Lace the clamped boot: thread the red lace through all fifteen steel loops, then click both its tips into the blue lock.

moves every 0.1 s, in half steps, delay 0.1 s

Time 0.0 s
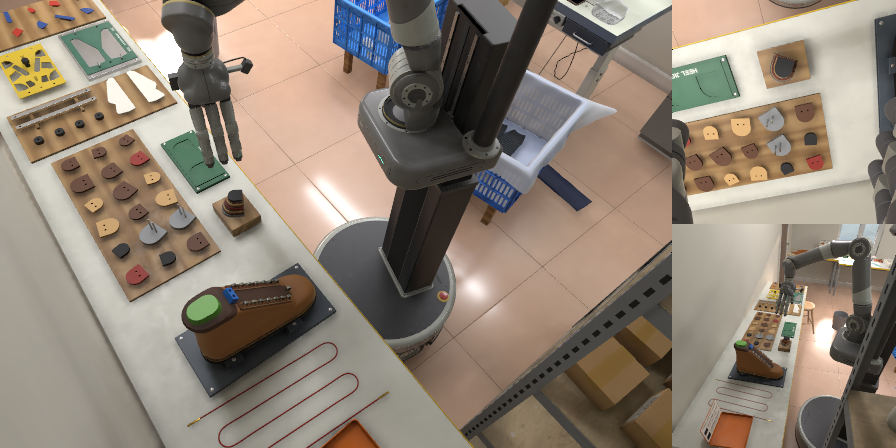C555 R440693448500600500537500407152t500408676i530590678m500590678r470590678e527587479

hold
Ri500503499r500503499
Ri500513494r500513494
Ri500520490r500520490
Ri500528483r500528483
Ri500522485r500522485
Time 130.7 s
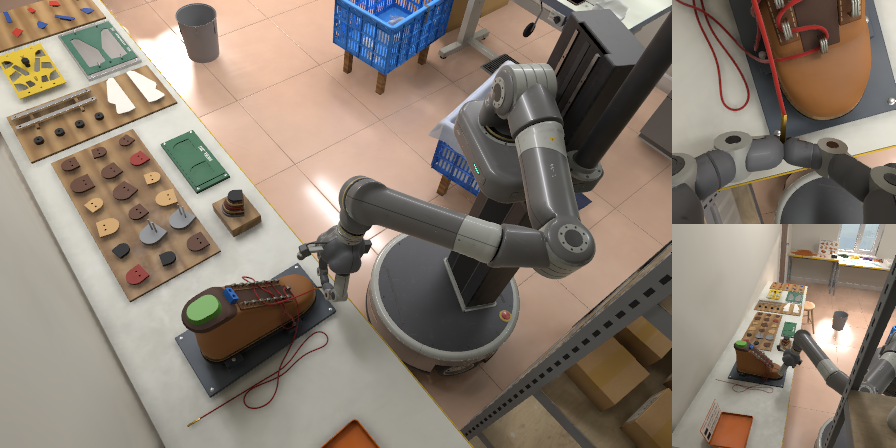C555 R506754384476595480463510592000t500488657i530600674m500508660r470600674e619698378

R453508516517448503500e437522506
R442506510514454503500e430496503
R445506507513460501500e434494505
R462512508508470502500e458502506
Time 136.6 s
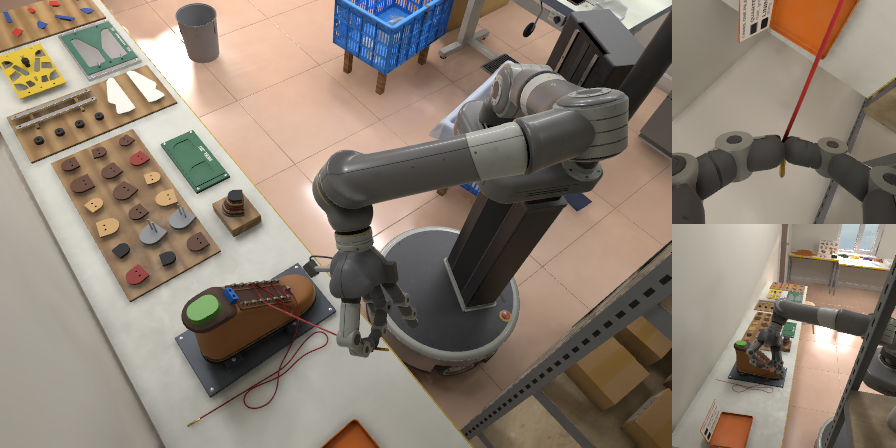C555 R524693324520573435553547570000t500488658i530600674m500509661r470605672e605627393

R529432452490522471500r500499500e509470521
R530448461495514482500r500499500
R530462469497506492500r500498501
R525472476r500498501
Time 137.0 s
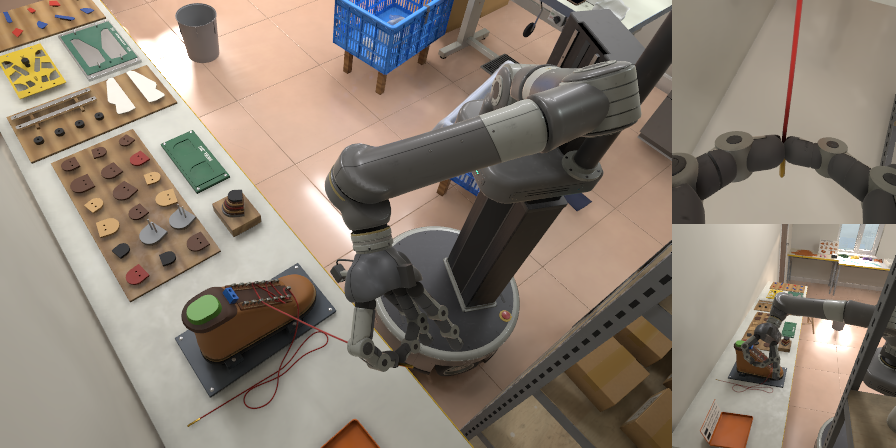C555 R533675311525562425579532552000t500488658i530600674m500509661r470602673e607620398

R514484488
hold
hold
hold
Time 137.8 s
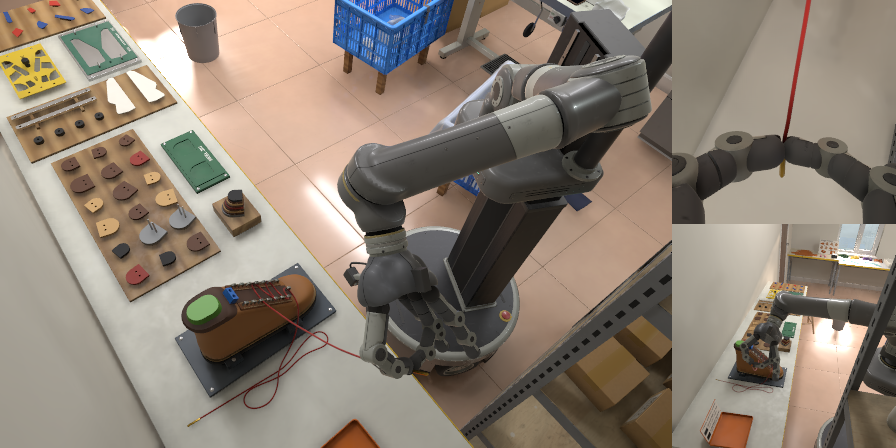C555 R536671308524561424580532551000t500488658i530600674m500509661r470600674e610618399

R479570555504556459500r500502499e529498500
R476578559505560456500i500502499e528502498
R475578560506562455500i500502499r500502499e521502498
R475576560506562455500i500502499r500502499e516502499
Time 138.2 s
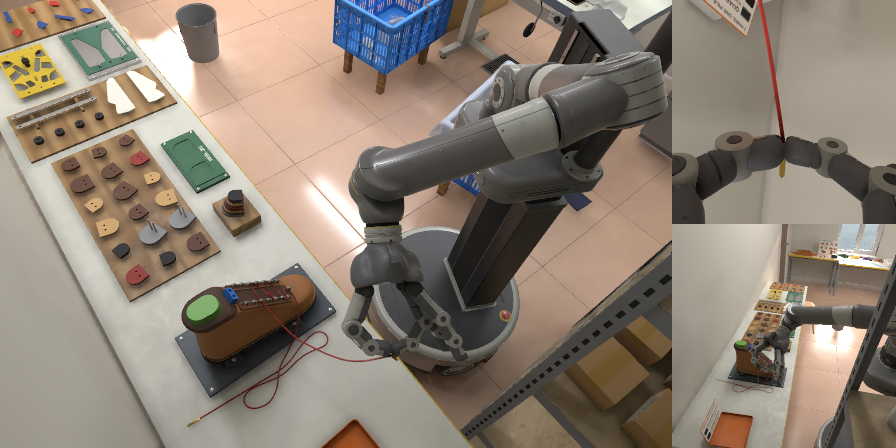C555 R531686319511558419599504516000t500488658i530602673m500509661r470602673e616617400

R475578560506560455500m500495497e511504498
R475578557506560455500e507506496
R470574556506562455500i500501499r500501499e501506494
R465566552503562457500e491506494
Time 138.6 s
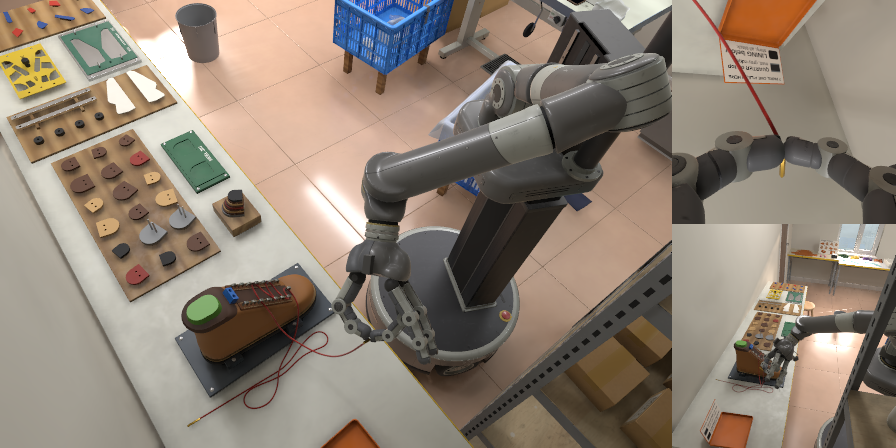C555 R525705333491561421587466464000t500489658i530603672m500509661r470604672e618618399

R458562549500562457500i500501499e482508495
R448554544497562456500e472508494
R442544539494564458500r500501500e468508495
R434536534491564461500t500502499i500501500e462506496
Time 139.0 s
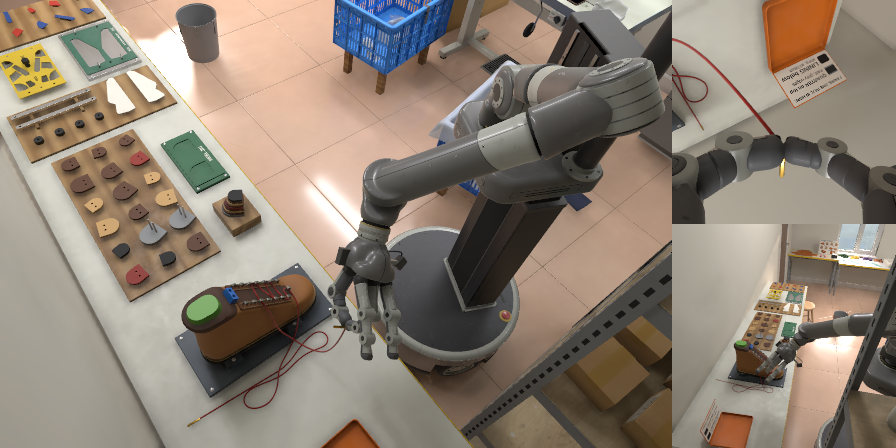C555 R515719344477567429545443432000t500489658i530604671m500509661r470604671e613619398

R426530530487564463500e456508498
R417520523486566464500e452510500
R411514518484566465500e451510501
R407508516481564467500e449510503
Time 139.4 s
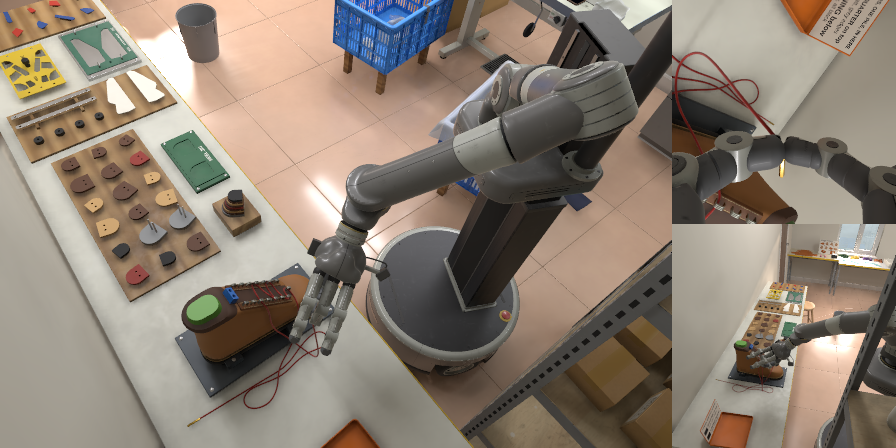C555 R498726351464569438489430429000t500489658i530605671m500509661r470605671e603621398

R404504518481560472500e447512504
R416506529487544480500e450512504
R434510538493526490500
R451512542498512497500
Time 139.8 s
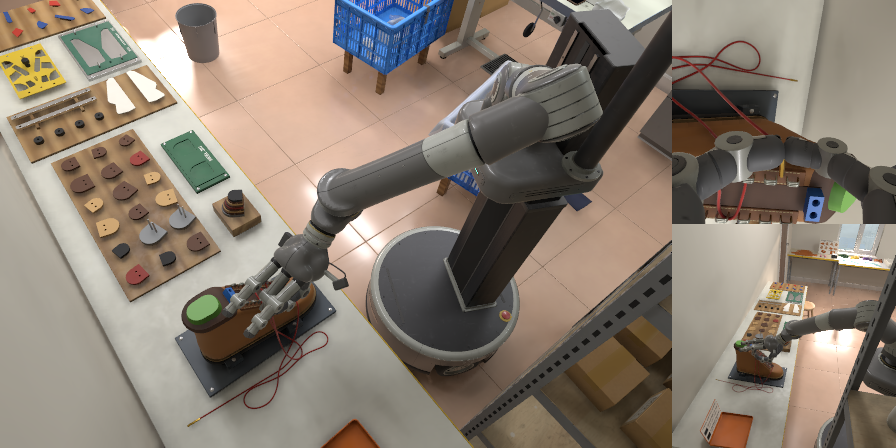C555 R478728355454571447447430452000t500489658i530605671m500508661r470605671e591624398

R463516539
R472518530
R478518522
R488510510
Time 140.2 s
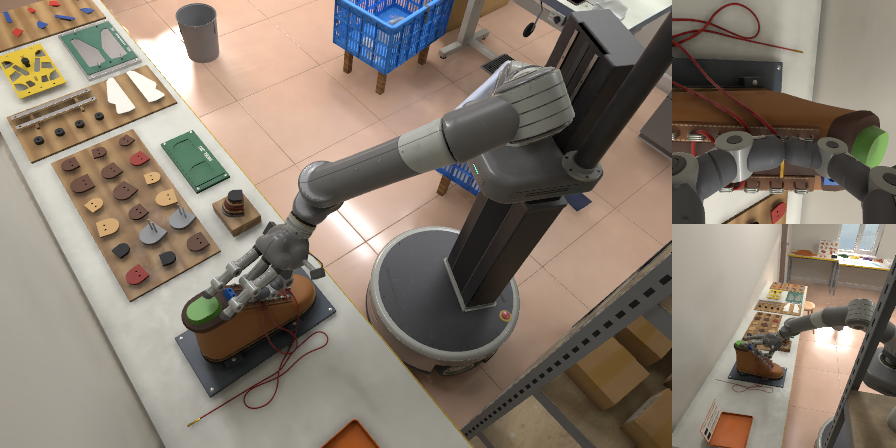C555 R469731363453572448443431456000t500489658i530605671m500508661r470605671e583626399

hold
R499504498
hold
hold
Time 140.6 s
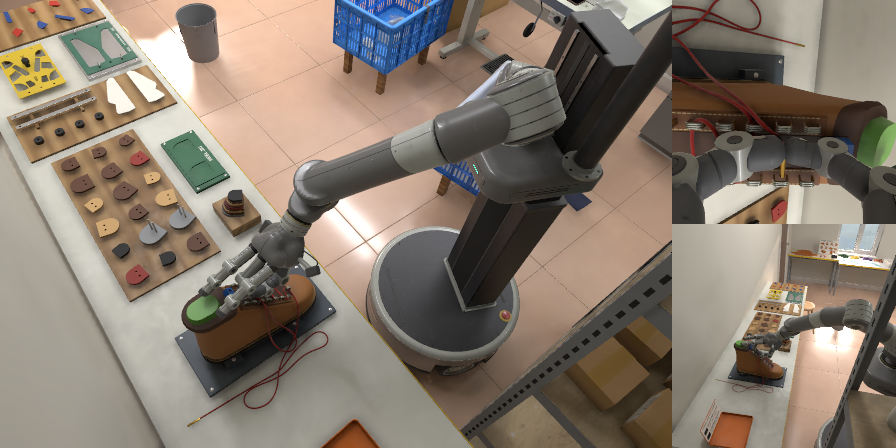C555 R467733365453571448444430455000t500489657i530605671m500509661r470605671e581627400

hold
hold
hold
R497504502497498499500
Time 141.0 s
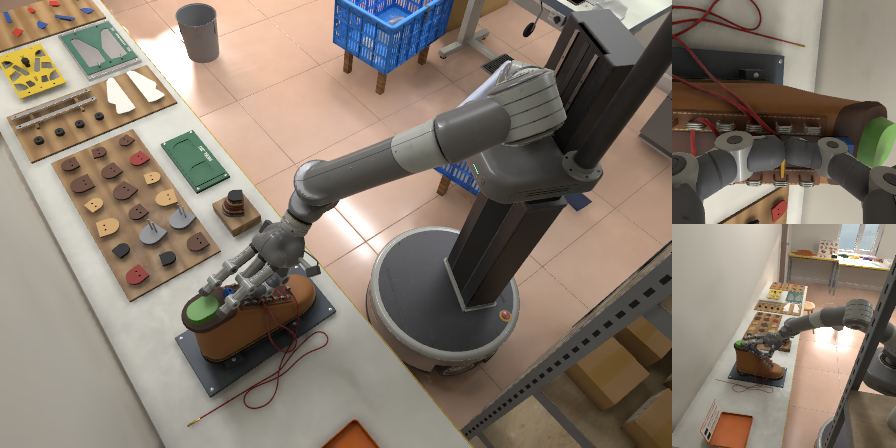C555 R467733365453571448444430455000t500489657i530605671m500509661r470605671e581627400

R493504507e488508500
R489504509498498497500
R491500511498498497500
R488498515495500496500
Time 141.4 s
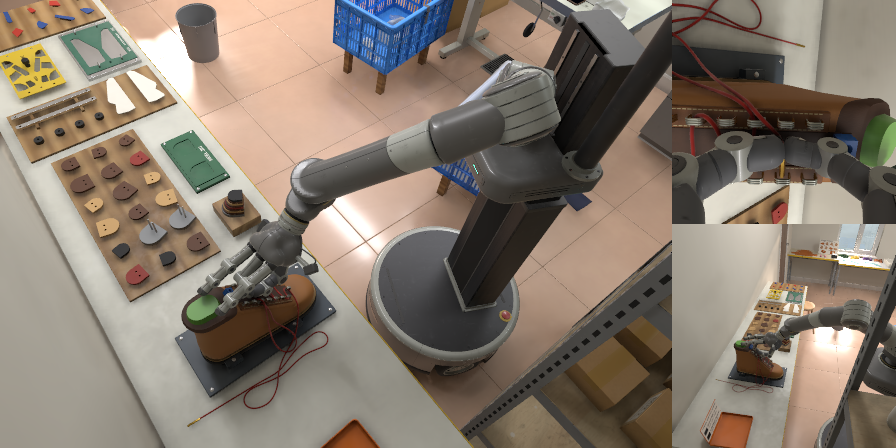C555 R466734366454571447443431456000t500489657i530605671m500508660r470605671e579628400

R489498512495502496500
R491498508501510502500
R493500504506514508500
R498500501506510508500
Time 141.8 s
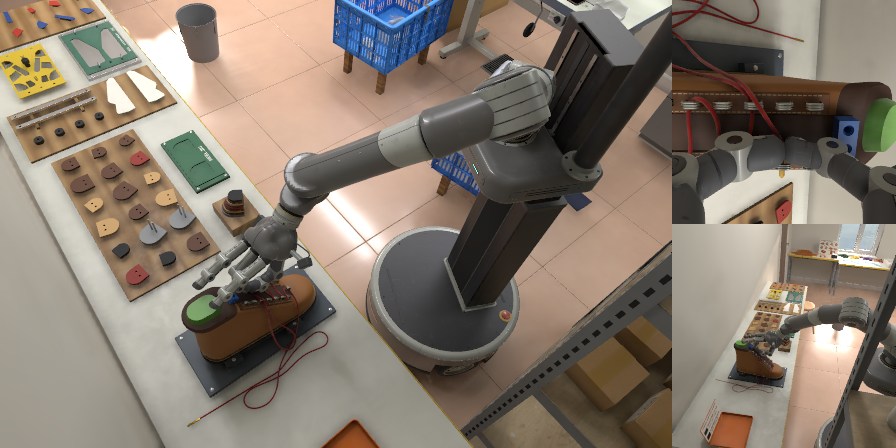C555 R464734369455571446441431458000t500489657i530605671m500508660r470605671e577628401

hold
hold
hold
hold
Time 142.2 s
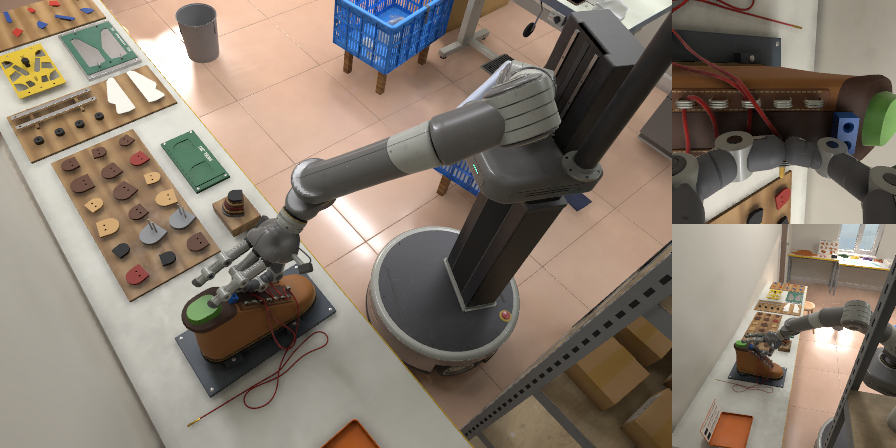C555 R463734369449570451442429460000t500489657i530605671m500508660r470605671e579629399

Ri500501499r500501499
Rt500499500i500508495m500500499r500508494
Rt500496500i500516489m500504499r500516489
Rt500495500i500516489m500506499r500516489
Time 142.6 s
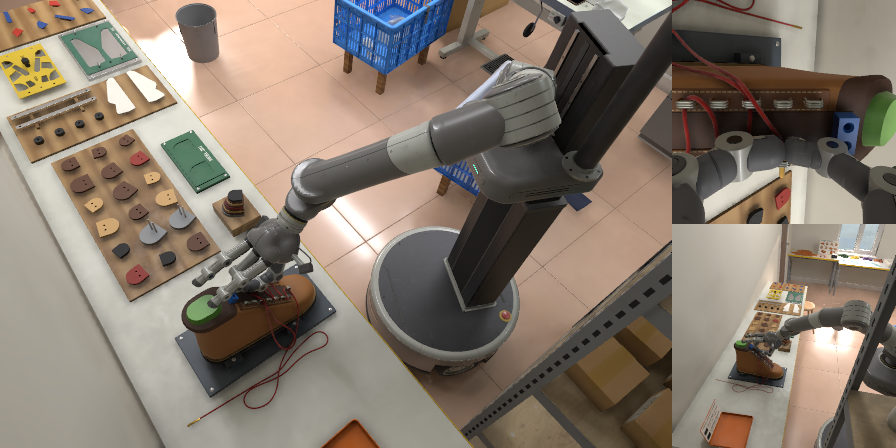C555 R463734369449570451442429459000t500489658i530607670m500509660r470607670e579629399

Ri500512491m500505500r500512491
hold
Rm500503501
hold
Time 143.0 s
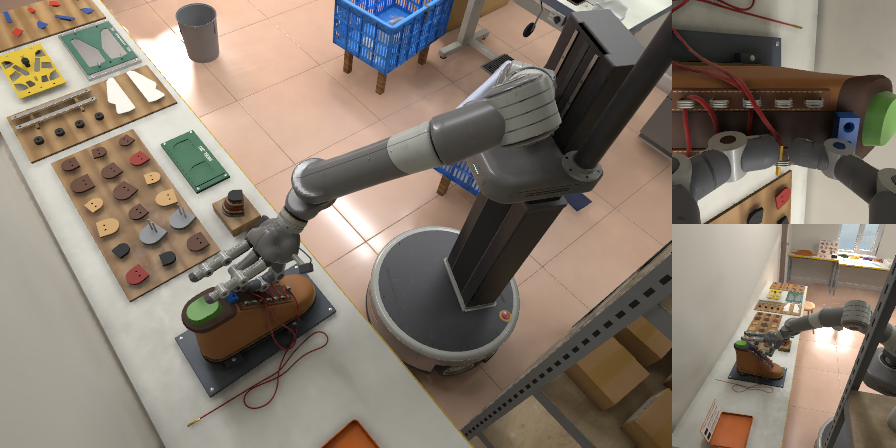C555 R463734369449570451442429459006t500484658i530623658m500513660r470624658e579629399

hold
hold
R501496502
R507490507
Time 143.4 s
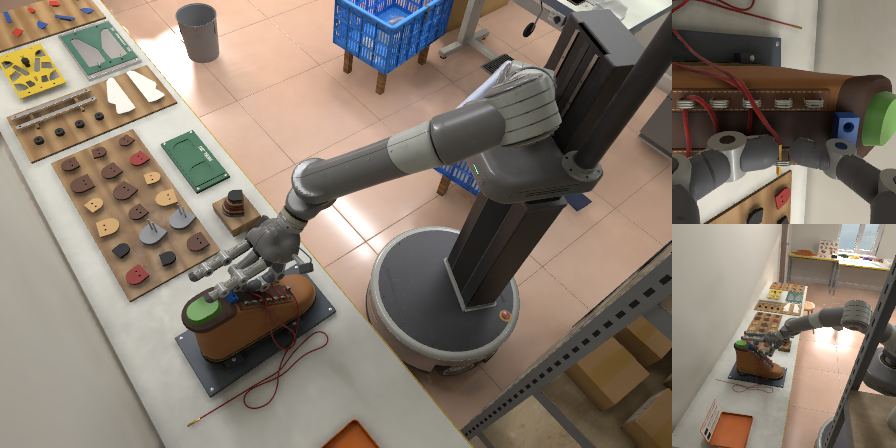C555 R463734369449570451442429460007t500484657i530624657m500514660r470624657e580629399

R507486514501498502500
R498488523502496503500m500499500e501498502
R490496528503494505500
R487502530503492508500
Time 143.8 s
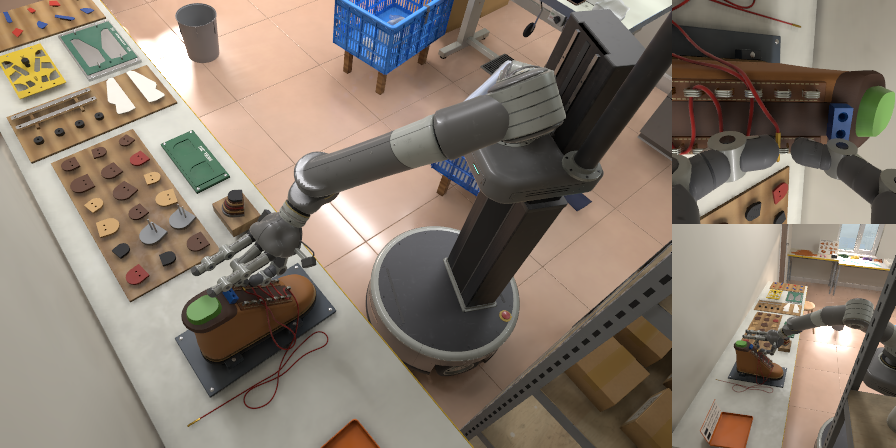C555 R464731372449570450444429458008t500484657i530625657m500515660r470624657e581627400

R488500525503494508500
hold
R499500503
hold
